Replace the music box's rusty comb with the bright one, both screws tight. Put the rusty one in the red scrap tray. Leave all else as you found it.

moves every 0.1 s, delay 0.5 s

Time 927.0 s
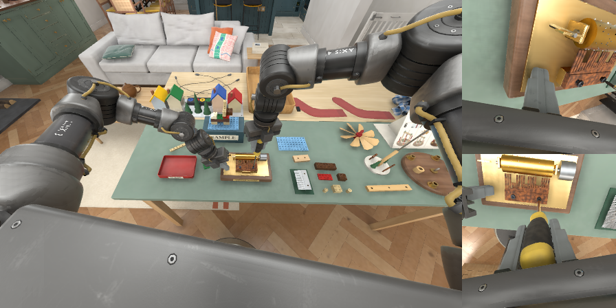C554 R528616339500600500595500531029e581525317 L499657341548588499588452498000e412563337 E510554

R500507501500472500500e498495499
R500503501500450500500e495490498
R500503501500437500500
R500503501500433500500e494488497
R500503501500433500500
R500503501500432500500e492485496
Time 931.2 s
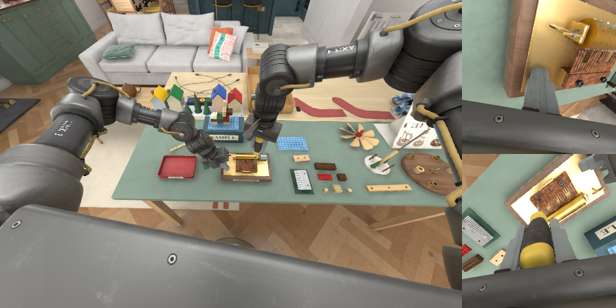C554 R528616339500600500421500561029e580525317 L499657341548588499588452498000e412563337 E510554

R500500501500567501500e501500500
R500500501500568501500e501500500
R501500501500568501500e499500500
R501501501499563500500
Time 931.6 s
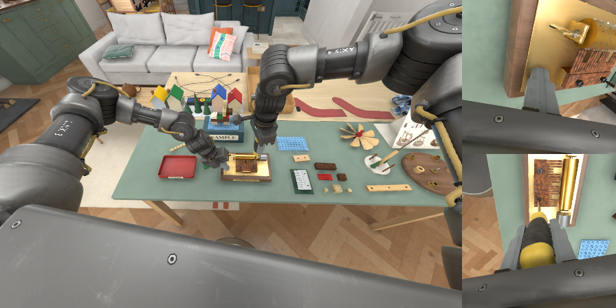C554 R528616339500600500499500600029e580524317 L499657341548588499588452498000e412563337 E510554

R500501501499543500500
hold
R500500501500504500500
hold
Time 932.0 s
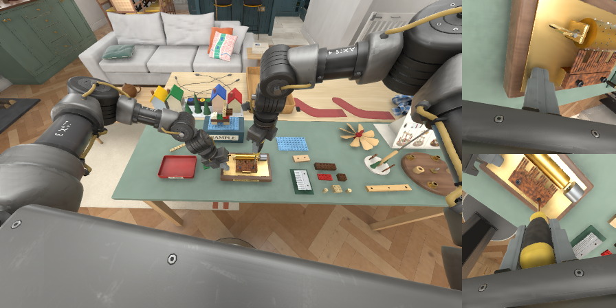C554 R528616339500600501577500564029e581525317 L499657341548588499588452498000e412563337 E510554

hold
R501504501500498500500e498499500
R501507501500492500500e499499500
R501506500500472500500e498496499
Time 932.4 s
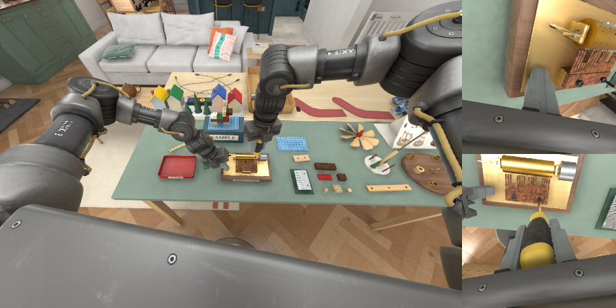C554 R528616339500600500595500531029e581526317 L499657341548588499588452498000e412563337 E510554

R500503501500450500500e497492498
R500502501500437500500
R500502501500435500500e493487497
R500502501500433500500
R500502500500433500500
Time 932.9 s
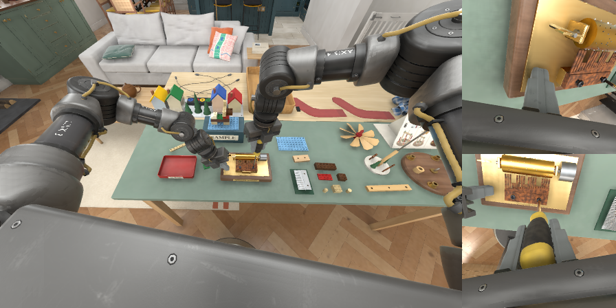C554 R528617339500600500593500538029e581526317 L499657341548588499588452498000e412563337 E510554

R500502500500434500500e492486496
R500502501500434500500
R500502501500433500500
R500502501500434500500e489487496
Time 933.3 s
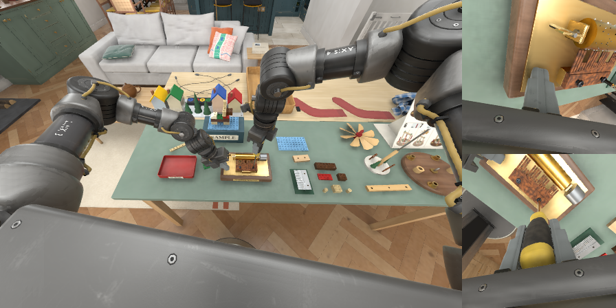C554 R528617339499600500537500593029e579521316 L499657341548588499588452498000e412563337 E510554

R500502501500434500500
R500502501500434500500
R500503501500434500500
R501503501500434500500e494495498
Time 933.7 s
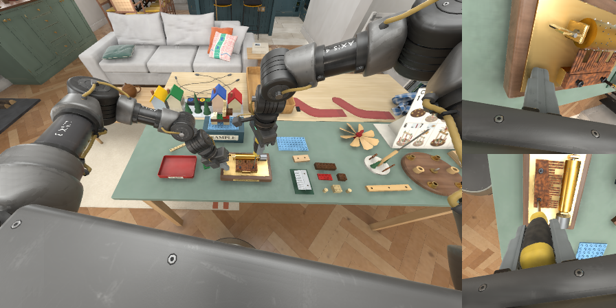C554 R528617339500600500452500588029e575516315 L499657341548588499588452498000e412563337 E510554

R501503501500434500500e500501500
R501502501500437500500
R500499501500458500500
R500496501
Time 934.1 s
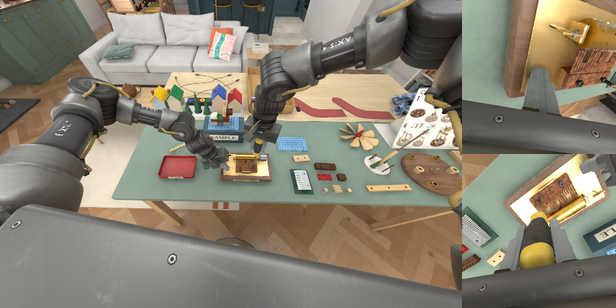C554 R528617339500600499402500518029e571511313 L499657341548588499588452498000e412563337 E510554

R500492501
R500491501500500500500
R501494501
hold
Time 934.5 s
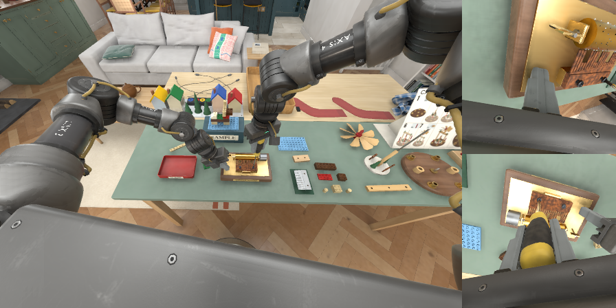C554 R528617339500600500423500436029e571509312 L499657341548588499588452498000e412563337 E510554

hold
R500500501
hold
R501494500
